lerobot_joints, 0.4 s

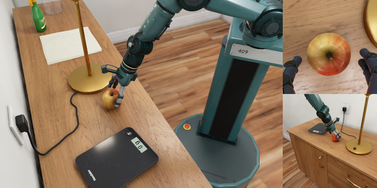R joints 7 66 62 88 -128 -9 -157, 362 -451 855, 24 -37 -90, -84 -55 0, 92, tips 0 -53 124, 10 53 124, -10 53 124. Torso joints 741. Camera 937 -134 1492, -67 -25 -70, -34 94 0
{"j1.pos": 6.9, "j2.pos": 65.9, "j3.pos": 62.2, "j4.pos": 87.6, "j5.pos": -127.5, "j6.pos": -8.5, "j7.pos": -156.6, "grip.pos": 87, "thumb_x.pos": 0.0, "thumb_y.pos": -53.1, "thumb_z.pos": 123.8, "index_x.pos": 9.7, "index_y.pos": 53.3, "index_z.pos": 124.2, "middle_x.pos": -9.7, "middle_y.pos": 53.3, "middle_z.pos": 124.2, "t1.pos": 741.3}

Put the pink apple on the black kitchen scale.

{"j1.pos": 8.4, "j2.pos": 63.7, "j3.pos": 67.6, "j4.pos": 82.2, "j5.pos": -126.6, "j6.pos": -8.1, "j7.pos": -156.8, "grip.pos": 88, "thumb_x.pos": 0.0, "thumb_y.pos": -54.5, "thumb_z.pos": 121.6, "index_x.pos": 9.7, "index_y.pos": 54.1, "index_z.pos": 122.9, "middle_x.pos": -9.7, "middle_y.pos": 54.1, "middle_z.pos": 122.9, "t1.pos": 741.4}
